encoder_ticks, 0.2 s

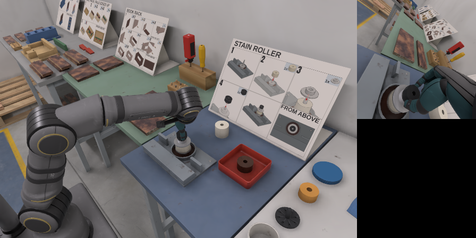R joints 41 17 26 89 30 70 -85, 490 -36 91, -1 0 -100, 50 87 0, 16, tips 12 18 104, 12 57 105, 6 36 59. Torso joints 357. Base. Camera 119 -555 630, 46 65 -60, 77 -63 -9
2509,2239,2344,3055,2393,2841,1081,16,12,18,104,12,57,105,6,36,59,357,0,0,2048

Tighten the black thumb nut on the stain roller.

2487,2088,2315,3226,2398,2607,1385,1,18,57,87,19,22,87,5,36,57,357,0,0,2048
